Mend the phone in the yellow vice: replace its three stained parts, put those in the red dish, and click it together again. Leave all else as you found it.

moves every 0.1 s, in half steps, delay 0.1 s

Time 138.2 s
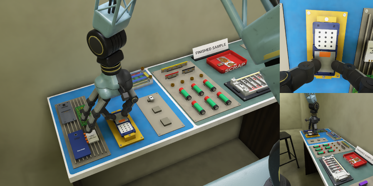C539 R471657418500600500408500460018t500478676i530611667m500519678r470611667e514487378

hold
R500504500
hold
hold
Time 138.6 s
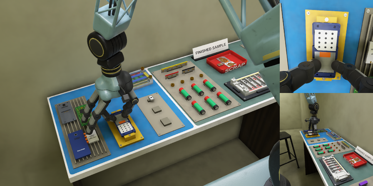C539 R471658418500600500408500460019t500478675i530611667m500520678r470611667e513488379

R500500500
R500498500t500501500i500503498m500499500r500503498
Rt500498500i500509494m500502500r500509494
Rt500496500i500512491m500505500r500512491
Rt500495500i500510492r500510492
hold
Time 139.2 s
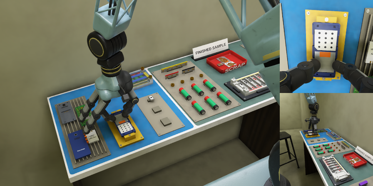C539 R471658418500600500408500460025t500475676i530622659m500523678r470622660e514488378

R500498500
R500488500
R497476500t500499500m500501500r500501499
R482468504
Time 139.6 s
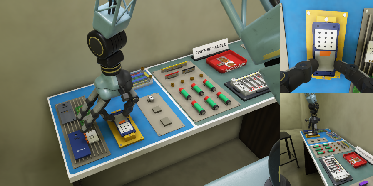C539 R471656418500600500408500460028t500473676i530624657m500525678r470624657e514487378

R461468508
R429478514
R401490519e446526495
R389502522e434538501
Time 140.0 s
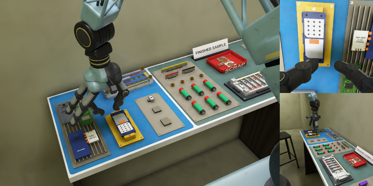C539 R460651420500600500408500460030t500472676i530624657m500525678r470625657e513486376

R393510520e438544506
R424522515e452542511
R456534509e466538512
R482532504e480528513
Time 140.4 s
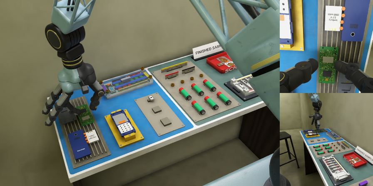C539 R441654424500600500408500460030t500472676i530624657m500525678r470625657e500494377

R494524501e491518508
R500512500502498501500e496508505
R502508501
R502502501500500500500
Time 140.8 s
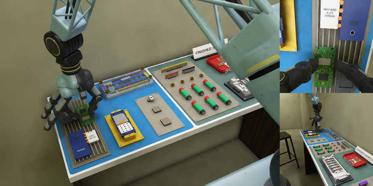C539 R440658424500600500409500460030t500472676i530624657m500525678r470625657e497499379

hold
hold
R500506500
R502514501500502500500
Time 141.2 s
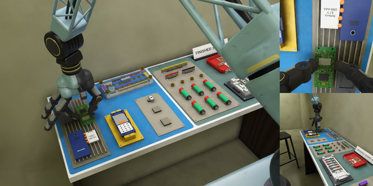C539 R440659424500600500408500460030t500472676i530624657m500525678r470625657e497499379

R502516501
R500514500t500501500m500499500
R500508500t500504500m500496500
R500504500
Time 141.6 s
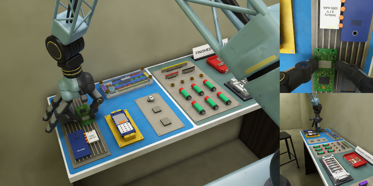C539 R440662424500600500408500461028t500473676i530624657m500524678r470625657e496501380

Rt500504500m500496500
Rt500504500m500496500
Rt500501500r500499501
Rt500502499i500495504m500496499r500494505
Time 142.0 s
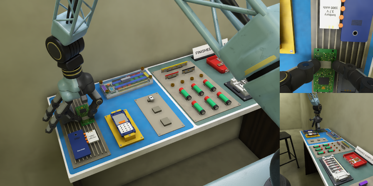C539 R440662424500600500408500461021t500477676i530624657m500521678r470625657e496501380

Ri500493506r500493506
Ri500492506r500492506
Ri500492506r500492506
R500496500
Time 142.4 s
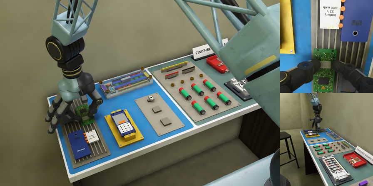C539 R440662424500600500408500461020t500477675i530616664m500520678r470617663e496501380

R500492500i500496503r500495503
R500484500
R503476500
R507460498
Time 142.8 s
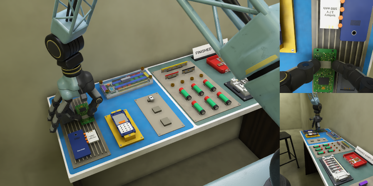C539 R440660424500600500408500461020t500477675i530612667m500520678r470611667e497500380

R516450492
R547456478
R576476462
R594490455
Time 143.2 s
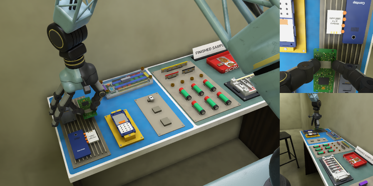C539 R447651421500600500408500461020t500477675i530612667m500520678r470610667e502492376

R596498455
R596500455
R595504456
R575510464
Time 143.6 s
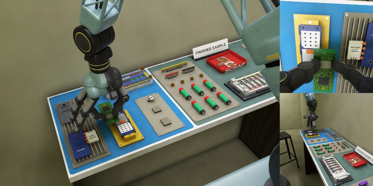C539 R466651411500600500408500461020t500477675i530612667m500520678r470610667e511483372

R551516476
R524520488
R510518497
R503514500
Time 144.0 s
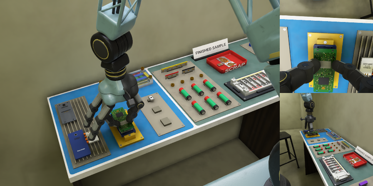C539 R476654407500600500408500461020t500477675i530612667m500520678r470610667e515481372

R500508500
R500504500500498500500
R500500500
hold
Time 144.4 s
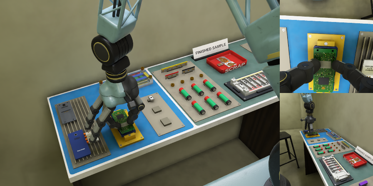C539 R476656407500600500408500460020t500477675i530612667m500520678r470610667e514482373

hold
R497502500
hold
R497504500498502499500
R500506500
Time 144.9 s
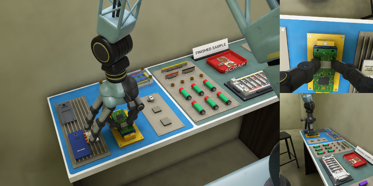C539 R476656407500600500408500460020t500477675i530612667m500520678r470610667e514482373

R500508500500500500500
R500508500
hold
hold
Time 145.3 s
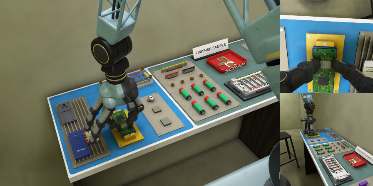C539 R475657407500600500408500460020t500476675i530612667m500520677r470610667e513483374

hold
hold
hold
hold
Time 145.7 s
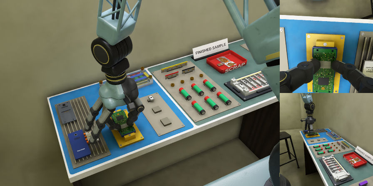C539 R475657407500600500408500460020t500476675i530612667m500520677r470610667e513484374

R501502498
hold
R501502498
hold
hold
R501504498
R500506500
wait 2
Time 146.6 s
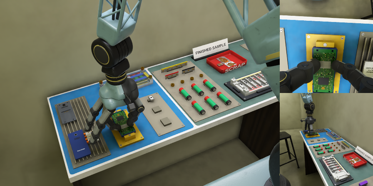C539 R476658407500600500408500460020t500476675i530612667m500520677r470610667e513484374

hold
R502504501t500502500m500498500r500501500
R502502501t500499500i500506496m500501500r500506496
Rt500496501i500511491m500505501r500512492
Ri500512491m500506501r500511492
Rt500495501m500506501r500507494
Rt500495501r500503497
